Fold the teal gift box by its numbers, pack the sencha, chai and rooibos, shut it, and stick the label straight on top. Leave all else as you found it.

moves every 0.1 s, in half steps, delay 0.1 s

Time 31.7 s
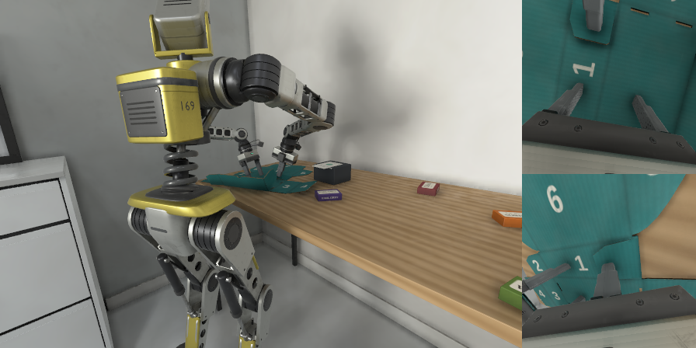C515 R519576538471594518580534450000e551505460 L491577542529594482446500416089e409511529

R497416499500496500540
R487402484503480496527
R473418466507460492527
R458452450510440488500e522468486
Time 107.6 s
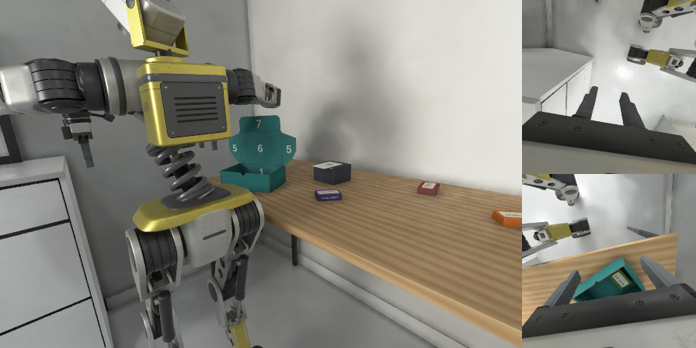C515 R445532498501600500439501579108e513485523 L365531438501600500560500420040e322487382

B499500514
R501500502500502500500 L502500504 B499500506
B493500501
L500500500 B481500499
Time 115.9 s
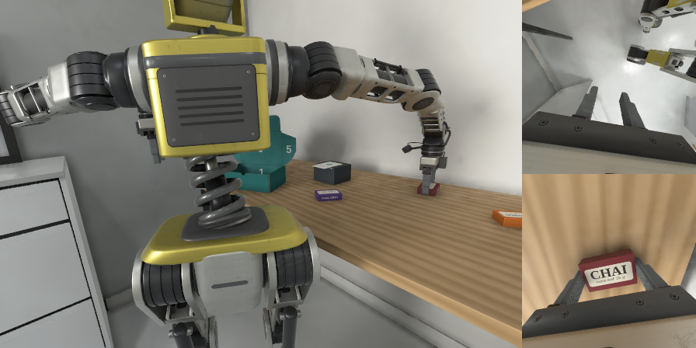C515 R648578463500600500568500573084e601492417 L420531439500600500512499401040e354487411

hold
R500450500
R496400500
R484384499
R462398504
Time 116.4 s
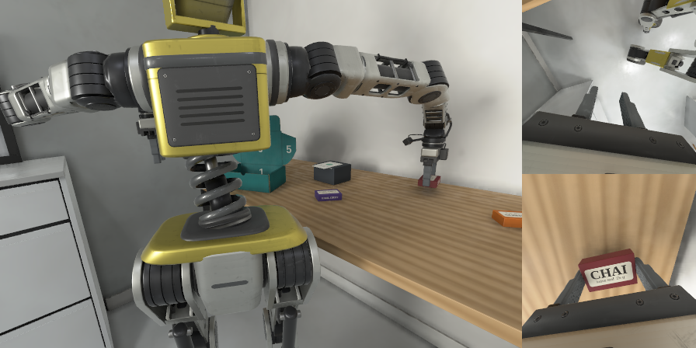C515 R648567463500600500568500573084e604486411 L420531439500600499512499401040e354487411

R429430510500496500500
R401462513
R387484516501496502500
R384498515499494503500
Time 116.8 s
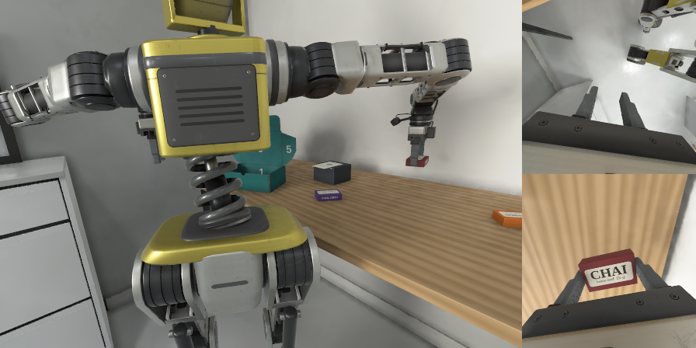C515 R633551464501600500567499574084e606478400 L420531439500600499512499401040e354487411

R382502516e503504496
R382504516498496501500e501508506
R382502516501494502500e498506514
R382502516501494502500e500508525
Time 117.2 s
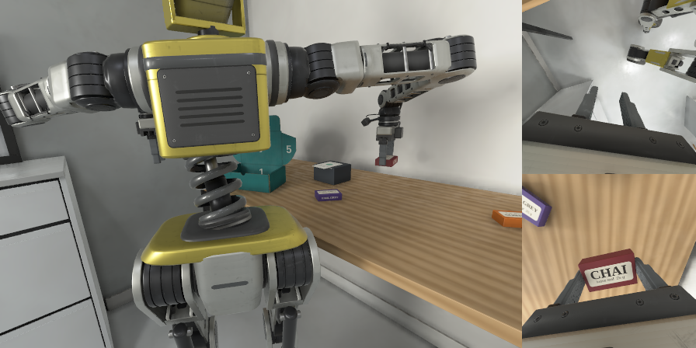C515 R608550468501600500564500577084e606478398 L420531439500600499512499401040e354487411

R382502516
R382502516498496501500
R384502515498494501500
R384502515
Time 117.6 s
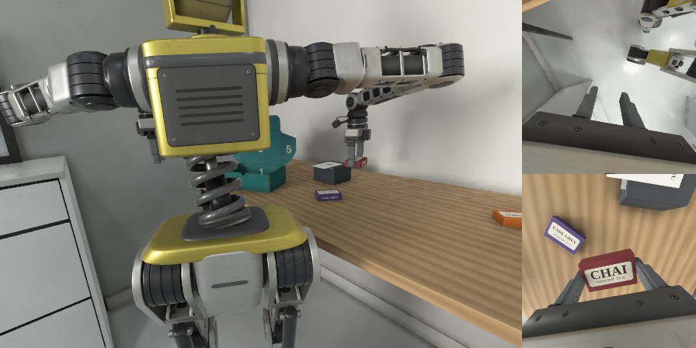C515 R582551472501600500561500579084e605480406 L420531439500600500512499401040e354487411

R384500515501496502500
R384500515501494502500e474518572
R386502519500494500500
R388500527500496500500
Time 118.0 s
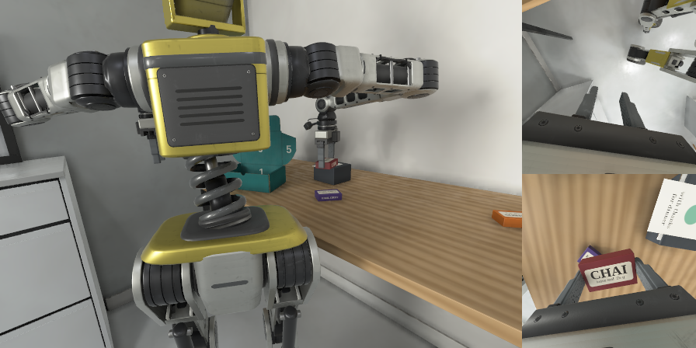C515 R556551475500600500558500581084e601485420 L420531439500600499512499401040e354487411

R391500537498496501500
R393500547500496500500
R396502556501496502500
R402502563501494502500
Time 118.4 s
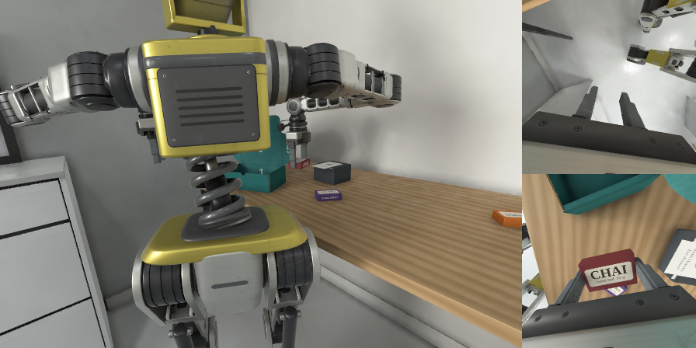C515 R531551483501600500556500583084e589490440 L420531439500600500512500401040e354487411

R404500566500494500500
R404500566500496500500e405504563
R402500567501496502500e400500555
R404502566503494501500e395500546
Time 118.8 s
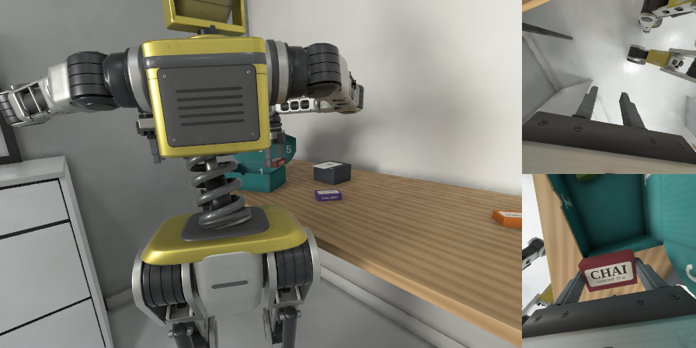C515 R510551498500600499553501585084e568493456 L420531439500600500512500401040e354487411

R409502563503494501500e393496538
R420500558
R448500538500498500500
R478500518
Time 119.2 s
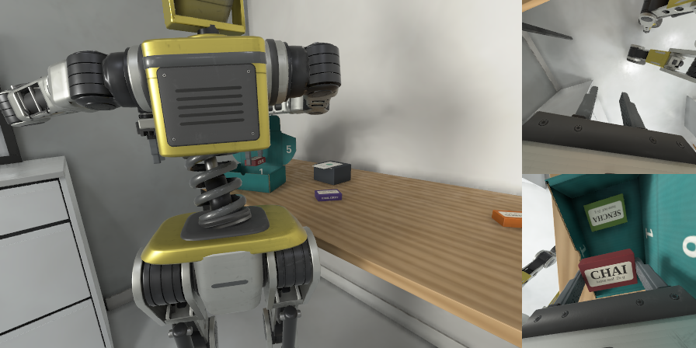C515 R490552511500600499550500587084e545493465 L420531439500600499512499401040e354487411

R495500507
R499500503503500501500
hold
hold
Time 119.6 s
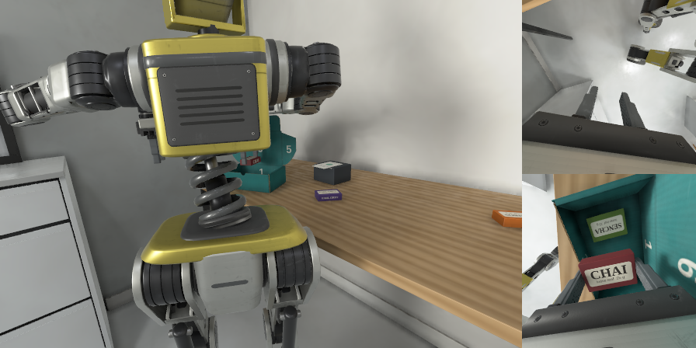C515 R487552514500600500549500587084e540492465 L420531439500600500512499401040e354487411

hold
hold
R502500499
hold
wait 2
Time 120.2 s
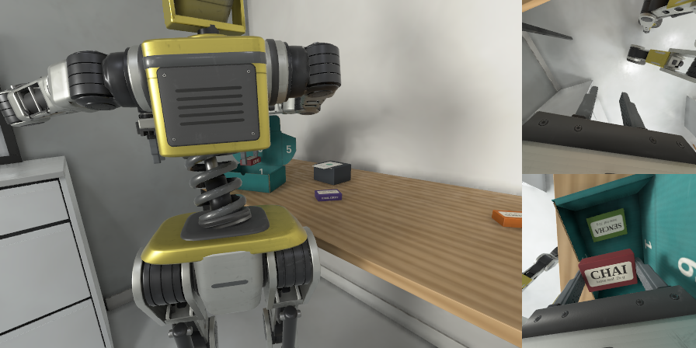C515 R487552513500600500549500587084e541493465 L420531439500600500512499401040e354487411

R505524509500498500500
R507550514
R506572512500498500500
R504580507
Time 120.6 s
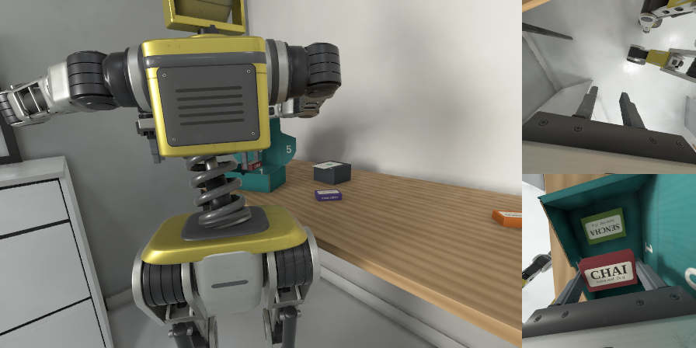C515 R488559515500600500548500587084e539495465 L420531439500600500512499401040e354487411

R502576504
R501562502
R500542500
R499524498
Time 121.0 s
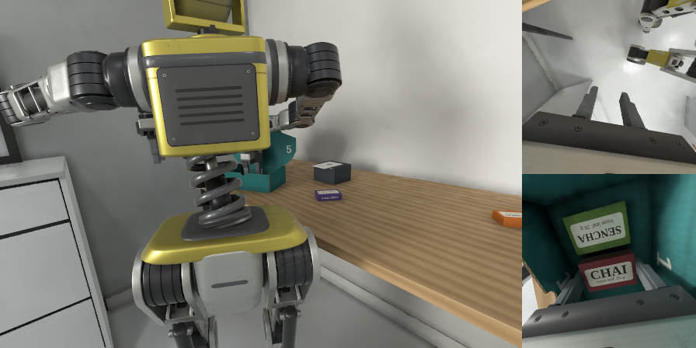C515 R488575516500600500548500588084e535503463 L420531439500600500512499401040e354487411

R500510500
R501504502500500500514
hold
hold
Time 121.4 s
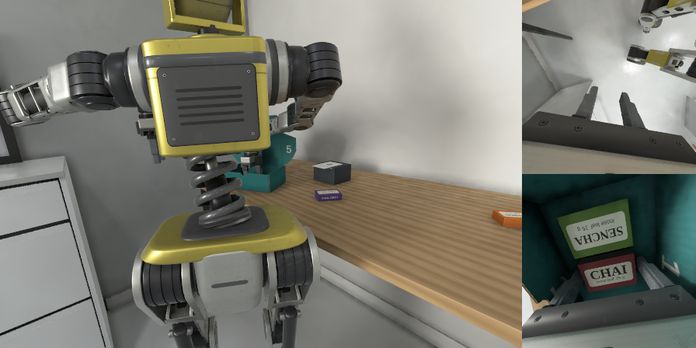C515 R488577516500600500548500588098e534504463 L420531439500600500512499401040e354487411

hold
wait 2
R500448500
R504400498500502500500e538452512
R525390483500506500500e564446510
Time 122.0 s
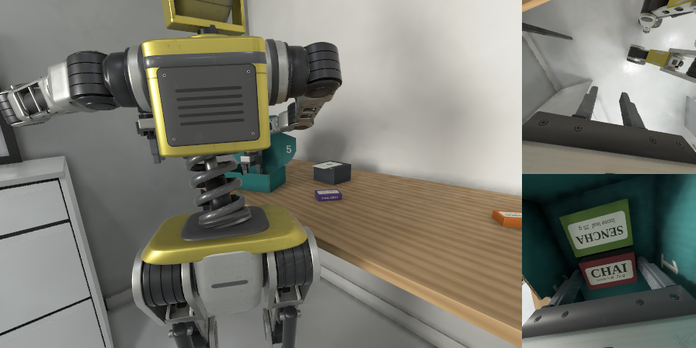C515 R488573516500600500548500588098e535503463 L420531439500600499512499401040e354487411

R548410466500510500500e585458498
R573446450498516501500e603478482
R591478437498522501503e615494465
R599496430498524501500e614496454
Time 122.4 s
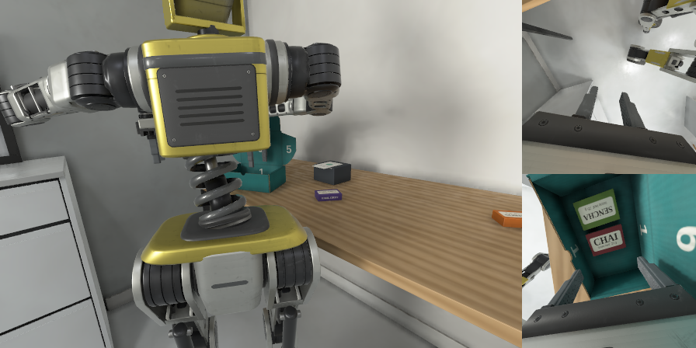C515 R498553510500600501555499584098e553494463 L420531439501600499512499401040e354487411

R599500430497524499500e606496444
R599502430497522499500
R599502430500522500500
R599500430500524500500
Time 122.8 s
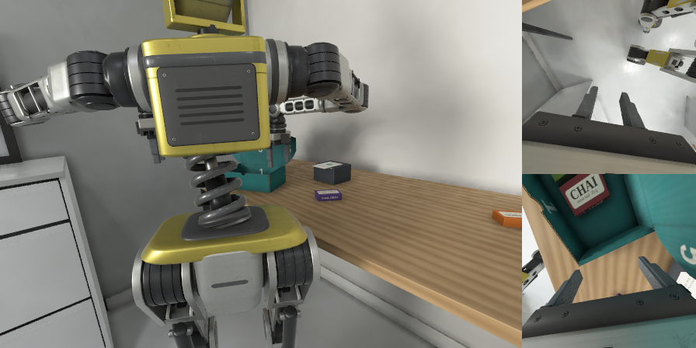C515 R519553494500600500568500573101e577493451 L420531439501600500512499401040e354487411

R599500430498524501500
R600500432497524499500
R599500430497522499503
R597500431498522501500
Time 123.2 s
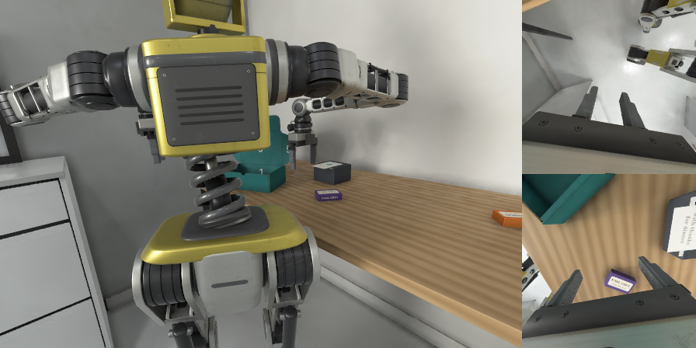C515 R541552479500600501580500559101e595489431 L420531439501600499512499401040e354487411

R598500433500522500500
R598500433499524498500
R597500431500524500500
R597500431500522500500
